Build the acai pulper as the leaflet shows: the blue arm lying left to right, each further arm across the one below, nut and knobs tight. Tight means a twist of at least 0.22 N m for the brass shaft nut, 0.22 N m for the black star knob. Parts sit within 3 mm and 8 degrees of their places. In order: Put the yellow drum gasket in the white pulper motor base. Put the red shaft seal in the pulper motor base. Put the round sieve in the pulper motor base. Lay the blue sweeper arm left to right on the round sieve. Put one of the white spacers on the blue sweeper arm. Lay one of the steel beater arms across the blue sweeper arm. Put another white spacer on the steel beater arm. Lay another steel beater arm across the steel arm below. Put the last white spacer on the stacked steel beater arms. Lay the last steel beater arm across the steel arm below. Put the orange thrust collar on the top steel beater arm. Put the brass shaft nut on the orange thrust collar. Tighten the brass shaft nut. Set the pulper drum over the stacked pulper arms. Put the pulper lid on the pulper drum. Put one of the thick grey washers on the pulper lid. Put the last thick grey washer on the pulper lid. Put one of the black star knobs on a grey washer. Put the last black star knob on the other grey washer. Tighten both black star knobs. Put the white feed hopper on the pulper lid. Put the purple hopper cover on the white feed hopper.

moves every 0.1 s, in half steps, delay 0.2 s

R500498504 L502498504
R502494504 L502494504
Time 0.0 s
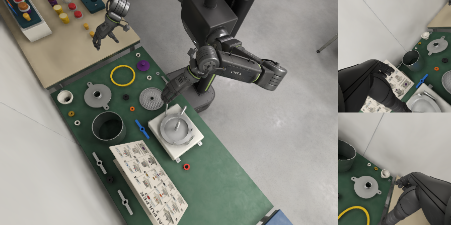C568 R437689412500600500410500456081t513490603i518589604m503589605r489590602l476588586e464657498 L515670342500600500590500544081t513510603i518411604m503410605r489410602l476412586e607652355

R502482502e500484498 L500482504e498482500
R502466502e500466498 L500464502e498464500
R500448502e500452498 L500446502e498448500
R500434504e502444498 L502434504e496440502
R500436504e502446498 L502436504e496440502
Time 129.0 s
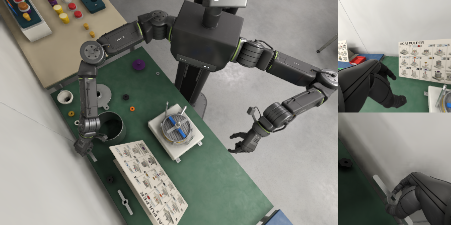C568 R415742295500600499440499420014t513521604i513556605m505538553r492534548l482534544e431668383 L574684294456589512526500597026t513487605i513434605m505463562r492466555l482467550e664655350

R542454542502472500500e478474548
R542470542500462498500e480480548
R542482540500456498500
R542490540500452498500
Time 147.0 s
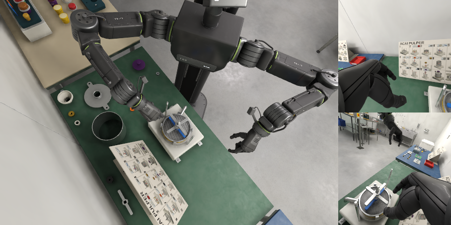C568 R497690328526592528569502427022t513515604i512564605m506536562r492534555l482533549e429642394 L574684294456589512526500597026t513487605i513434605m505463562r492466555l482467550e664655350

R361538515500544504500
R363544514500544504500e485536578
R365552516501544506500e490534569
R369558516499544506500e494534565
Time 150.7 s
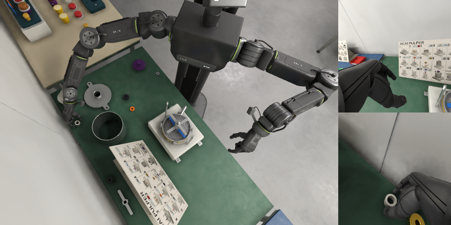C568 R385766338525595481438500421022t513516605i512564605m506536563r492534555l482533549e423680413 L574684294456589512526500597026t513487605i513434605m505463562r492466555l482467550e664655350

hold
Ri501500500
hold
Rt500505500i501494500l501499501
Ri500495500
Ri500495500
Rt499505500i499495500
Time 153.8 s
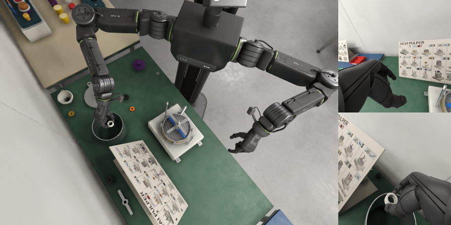C568 R447717322526595484447500415012t513522604i513556605m506537553r491535547l482534543e421659418 L574684294456589512526500597026t513487605i513434605m505463562r492466555l482467550e664655350

R635478510500492500500e515476420
R636478512500492498500e520478414
R636480512500492498500e529480403
R636480512500492498500e537480396
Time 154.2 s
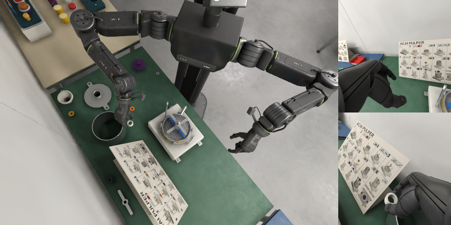C568 R473713323526595485451500413012t513522604i513556605m506537553r491536547l482535543e423655403 L574684294456589512526500597026t513487605i513434605m505463562r492466555l482467550e664655350

R636480512500492500500e546478389
R636478512500492500500e562466384
R636480514500492500500e584440382
R634482512500492498500e604416388
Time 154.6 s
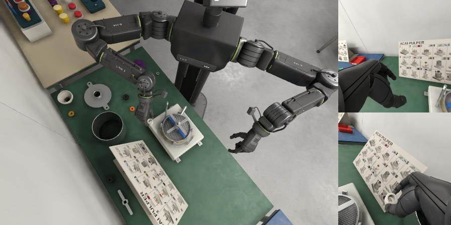C568 R496709324527595486455500411012t513522604i513556605m506537553r491536547l482535543e431651384 L574684294456589512526500597026t513487605i513434605m505463562r492466555l482467550e664655350

R622490513500492500500e612414404
R599502511e604432424
R567508508500496500500e578460449
R535508505e542480474
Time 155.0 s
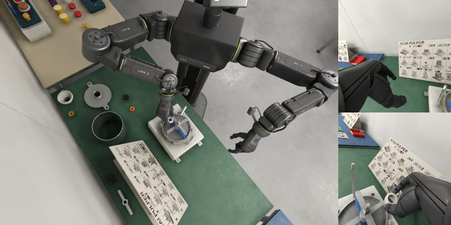C568 R517707326528595487459500409012t513522604i513556605m506537553r491536547l482535543e445640370 L574684293456589512526500597026t513487605i513434605m505463562r492466555l482467550e664655350

Re515492491
R500500504t500509498i501492498m500501499r500501500l500501500
Rt500505499i500496499m500501500
Rm500500501r500500501l500500501
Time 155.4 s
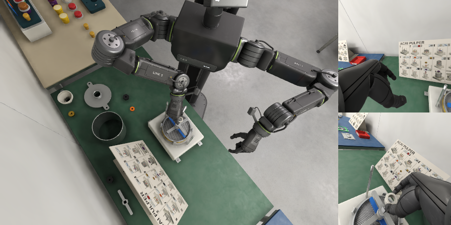C568 R526708327528595488460500408012t513522604i513556605m506537553r491536547l482535543e455635364 L574684293456589512526500597026t513487605i513434605m505463562r492466555l482467550e664655350

R500500502m500499502
R500512502r500499502l501499502
R500526502
R498542502
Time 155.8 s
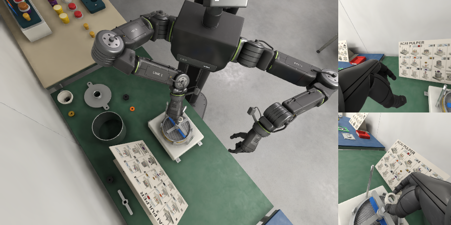C568 R526708327528595488460500408013t513521604i512557605m506538554r491536548l482535543e455635364 L574684294456589512526500597026t513487605i513434605m505463562r492466555l482467550e664655350

R498550502
R498552504e506536481
R498548504e507532483
R498540504
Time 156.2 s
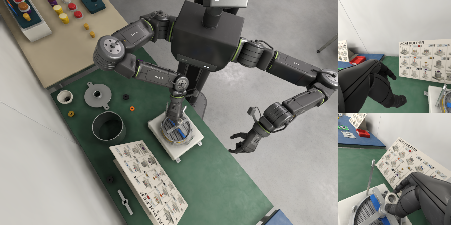C568 R526716326528595488460500408013t513521604i512557605m506537554r491535549l482534545e456641360 L574684293456589512526500597026t513487605i513434605m505463562r492466555l482467550e664655350

R500530504
R500518502
hold
R498502502
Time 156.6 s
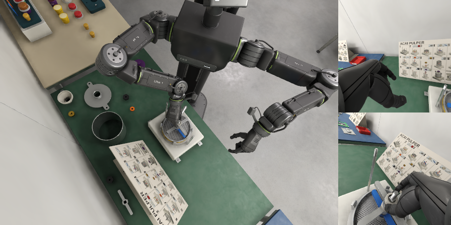C568 R526722327528595488460500408013t513522604i512557605m506537554r491535549l482534545e457646358 L574684294456589512526500597026t513487605i513434605m505463562r492466555l482467550e664655350

hold
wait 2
Rt500503499i501497499
Rt499500500i500499500
Rt500499500i500501500
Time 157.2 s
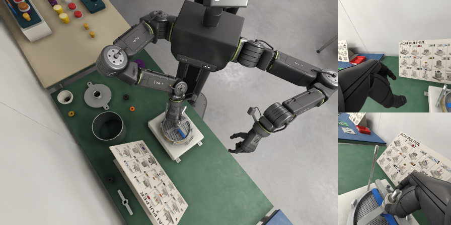C568 R526723327528595488460500408013t513522604i512557605m506537554r491535549l482534545e457646358 L574684294456589512526500597026t513487605i513434605m505463562r492466555l482467550e664655350

Rt500498500i500502500
Rt500498500i500502500
Rt500497500i500503500
Rt500496500i500504500m500500502r500500502l500500501
Rm500500505r500500503
hold
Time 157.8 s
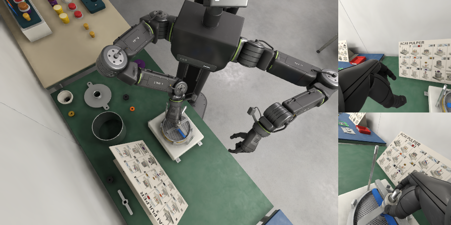C568 R526723327528595488460500408017t513519604i512560605m506537554r491535549l482534545e456646358 L574684294456589512526500597026t513487605i513434605m505463562r492466555l482467550e664655350

Rm499500505l500500501
Rr500500502l501498503
Rm500500503
R500490502l500499503
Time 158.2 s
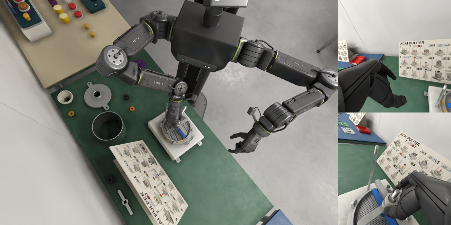C568 R526723327528595488460500408022t513516604i512563605m505537560r492535552l482534546e456646358 L574684294456589512526500597026t513487605i513434605m505463562r492466555l482467550e664655350

R500474502m500500501r500500501
R498450502l500500501e493462517
R498426504e490444525
R498408504r500499501e489430535
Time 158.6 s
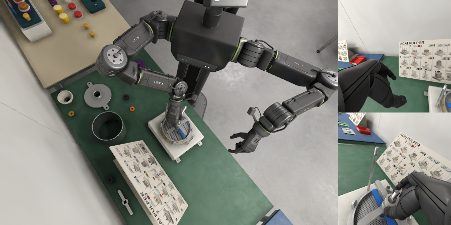C568 R526722327528595488460500408022t513515604i512563605m505537562r492535554l482533549e456645359 L574684293456589512526500597026t513487605i513434605m505463562r492466555l482467550e664655350

R498396502e488428541
R498398502e490434543
R500408502e489444539
R500432504e493462529
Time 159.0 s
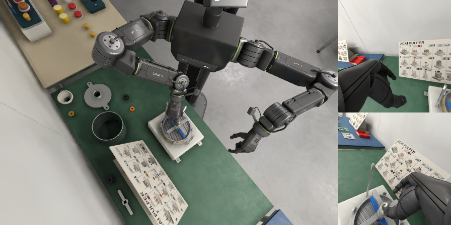C568 R526707327528595487460500408022t513515604i512563605m505537562r492534555l482532550e455634364 L574684294456589512526500597026t513487605i513434605m505463562r492466555l482467550e664655350

R500460502e495478516
Re499490508
hold
hold
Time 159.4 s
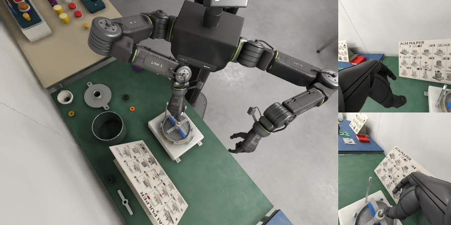C568 R526695327528595488460500408022t513515604i512563605m505537562r492534555l482532550e453627369 L574684294456589512526500597026t513487605i513434605m505463562r492466555l482467550e664655350

hold
hold
B501504496
B504511490
R500500502 B507519482
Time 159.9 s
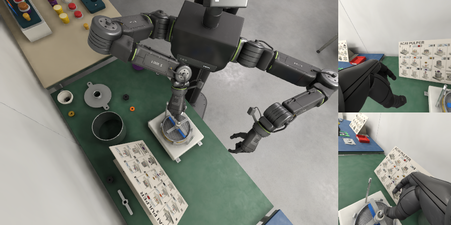C568 R526694327528595488460500408022t513515604i512563605m505537562r492534555l482532550e454626370 L574684294456589512526500597026t513487605i513434605m505463562r492466555l482467550e664655349

B511527475
B514535468
B516542462
B518547457
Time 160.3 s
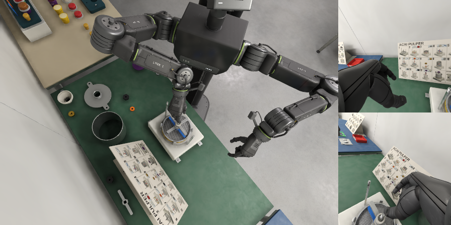C568 R527694323528595486455500411022t513515604i512563605m505537562r492534555l482532550e459626369 L574684287457589514531500595026t513487605i513434605m505463562r492466555l482467550e668655334

B521552452
B523556448
B525560444
B526562442
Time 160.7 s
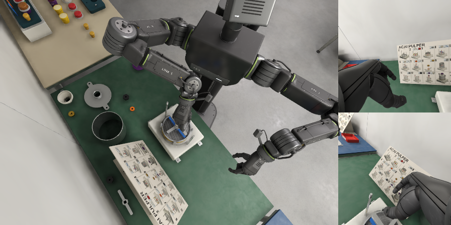C568 R531694312525595482444500417022t513515604i512563605m505537562r492534555l482532550e471626368 L573684270459589520544500590026t513487605i513434605m505463562r492466555l482467550e672655303

B527563441
B527563441
B526563441
B525562443
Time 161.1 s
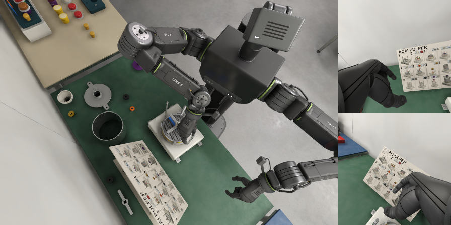C568 R534694297522595478430500428022t513515604i512563605m505537562r492534555l482532550e484626363 L568684249463589527559500581026t513487605i513434605m505463562r492466555l482467550e671655265

B524559445
B523555449
B521550453
B518545458
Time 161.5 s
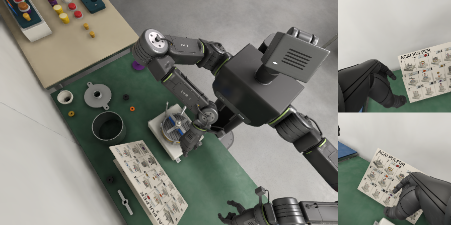C568 R534694283518595475419500441022t513515604i512563605m505537562r492534555l482532550e495626357 L559684230468589532571500570026t513487605i513434605m505463562r492466555l482467550e664655229

B515539464
B513532471
B510524478
B506516485
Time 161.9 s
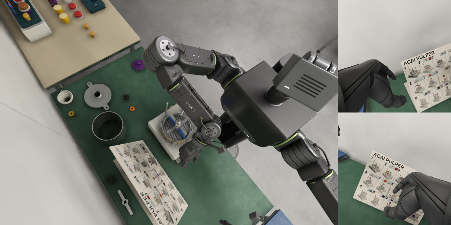C568 R533694274515595473413500451022t513515604i512563605m505537562r492534555l482532550e502626352 L551684218472589536579500561026t513487605i513434605m505463562r492466555l482467550e656655206

B503508492
hold
B500501499
B500502498
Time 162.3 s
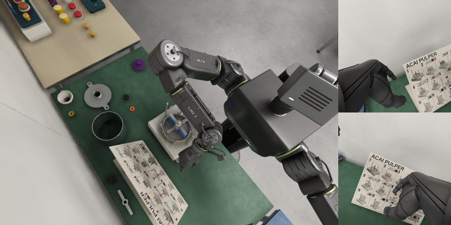C568 R532694270514595473411500455022t513515604i512563605m505537562r492534555l482532550e504626350 L548684214474589537582500558026t513487605i513434605m505463562r492466555l482467550e653655200

B501503498
B501504497
B502504496
B502505495
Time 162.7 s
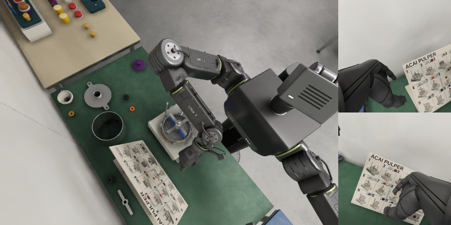C568 R532694270514595472411500455022t513515604i512563605m505537562r492534555l482532550e504626349 L548684214474589537582500558026t513487605i513434605m505463562r492466555l482467550e653655199

B502506495
B502507494
B503507493
B503508492
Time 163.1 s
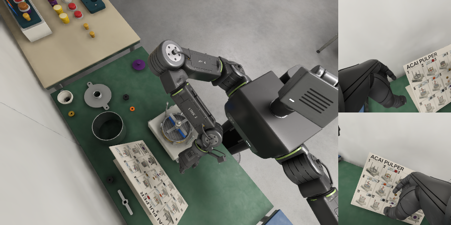C568 R531694269513595472410500456022t513515604i512563605m505537562r492534555l482532550e505626349 L547684212474589537582500557026t513487605i513434605m505463562r492466555l482467550e652655197

B503509492
B503509492
B504509492
B504510491
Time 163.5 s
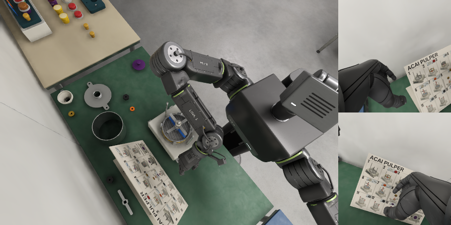C568 R531694267513595472409500458022t513515604i512563605m505537562r492534555l482532550e506626348 L545684210475589538584500555026t513487605i513434605m505463562r492466555l482467550e650655192

B503510491
B503510491
B504510490
B504510490
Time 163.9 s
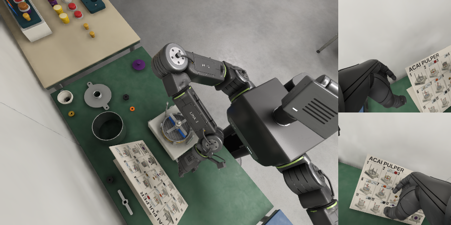C568 R530694265512595472408500461022t513515604i512563605m505537562r492534555l482532550e508626346 L543684207476589539585500552026t513487605i513434605m505463562r492466555l482467550e647655186

B504510491
B504510491
B504510491
B503510491
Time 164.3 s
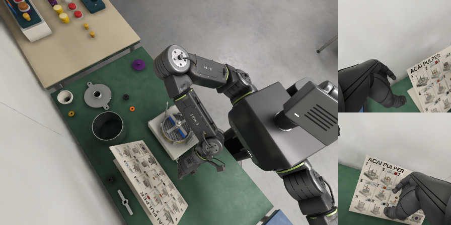C568 R530694263511595471407500463022t513515604i512563605m505537562r492534555l482532550e510626344 L540684205477589539587500550026t513487605i513434605m505463562r492466555l482467550e643655180

B503510491
B503509492
B503508493
B503508493
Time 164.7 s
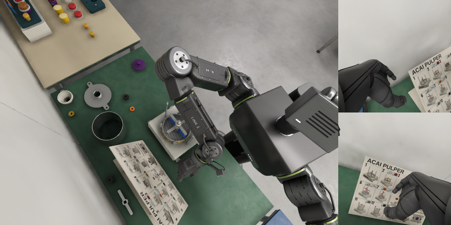C568 R529694261510595471406500466022t513515604i512563605m505537562r492534555l482532550e511626343 L538684203478589540588500548026t513487605i513434605m505463562r492466555l482467550e641655176

B503507493
B502506494
B502506495
B502505495
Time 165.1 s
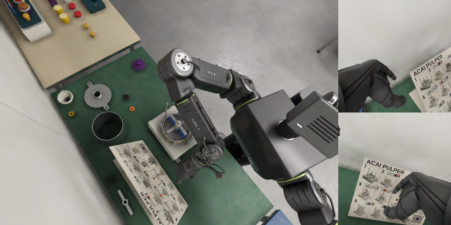C568 R528694259510595471405500468022t513515604i512563605m505537562r492534555l482532550e512626342 L536684201479589540589500546026t513487605i513434605m505463562r492466555l482467550e639655172

B502504496
B501503497
B501503498
hold
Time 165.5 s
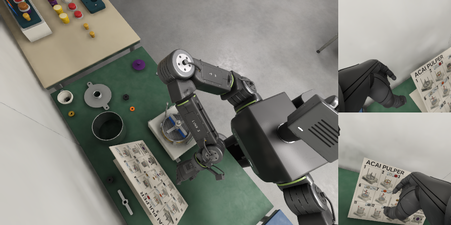C568 R528694258509595471405500469022t513515604i512563605m505537562r492534555l482532550e513626341 L535684200480589541590500545026t513487605i513434605m505463562r492466555l482467550e637655170

hold
hold
hold
hold
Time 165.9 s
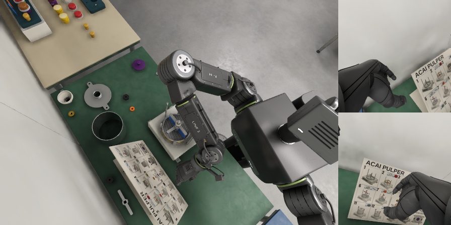C568 R528694258509595471405500469022t513515604i512563605m505537562r492534555l482532550e513626341 L535684199480589541590500544026t513487605i513434605m505463562r492466555l482467550e637655169

hold
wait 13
R500502502 L502502504
R500510504e500512500 L502510504e498510500
R502524504e500526500 L500522502e498524500
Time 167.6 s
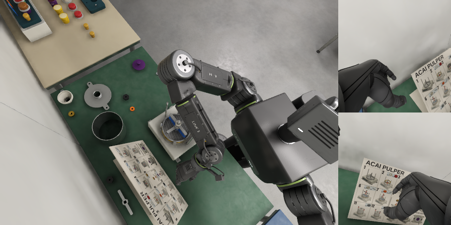C568 R528694258509595471405500469022t513515604i512563605m505537562r492534555l482532550e513626341 L535684199480589541590500544026t513487605i513434605m505463562r492466555l482467550e637655169

R502538504e500540500 L500538502e498540500
R502550502e498552498 L500550502e498548500
R500562502e496560496 L502562504e500554500
R500562502e496560496 L502560504e500554500
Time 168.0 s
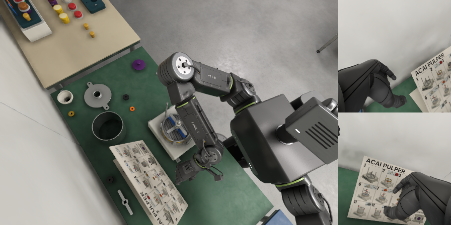C568 R528699258509595471405500469022t513515604i512563605m505537562r492534555l482532550e513632340 L535689199480589541590500544026t513487605i513434605m505463562r492466555l482467550e637661169

R500556504e498556498 L502556502e498552500
R502548504e500550500 L500546502e498548500
R502548504e500550500 L500546502e498548500
R502550502e500552500 L500548504e498550500
